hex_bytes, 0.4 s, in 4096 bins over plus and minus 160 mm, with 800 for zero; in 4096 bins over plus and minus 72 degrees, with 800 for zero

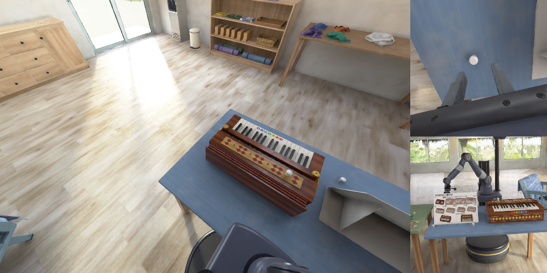R 669 645 -170, -1 100 0, 53 0 85, 44. Base. Camera 775, 0 78 63, 100 0 0

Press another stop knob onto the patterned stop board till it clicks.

6F378BA1580280389798B800800800
